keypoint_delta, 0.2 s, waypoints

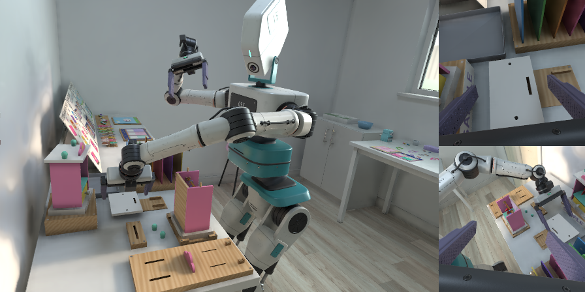R -110 127 1142, 11 64 -76, -92 35 16, 128. L -282 479 930, -27 74 61, 92 0 40, 128. Base. Camera 1305, 3 29 96, 100 -9 0

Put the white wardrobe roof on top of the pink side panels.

R500500500 L496518504500500501500500501 B500500500
